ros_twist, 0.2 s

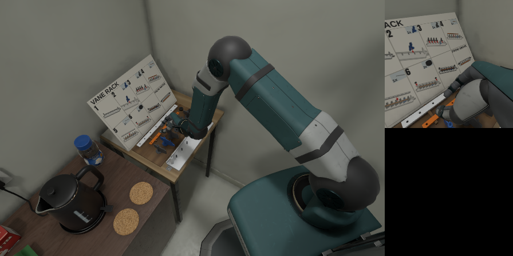R 592 284 131, 23 68 -70, 94 -33 0, 10, tips 15 29 124, 16 65 125, 6 44 74. Base. Camera -9 342 878, 59 -20 -79, -32 -95 0

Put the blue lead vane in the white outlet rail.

twist: {linear: {x: -0.012, y: -0.009, z: -0.112}, angular: {x: 0.00, y: 0.00, z: 0.00}}
gripper: {position: 0.011}
thumb: {thumb_x: 0.000, thumb_y: 0.000, thumb_z: 0.000}
index: {index_x: 0.000, index_y: 0.000, index_z: 0.000}
middle: {middle_x: 0.000, middle_y: 0.000, middle_z: 0.000}
cmd_vel: {linear: {x: 0.000, y: 0.000}, angular: {z: 0.00}}
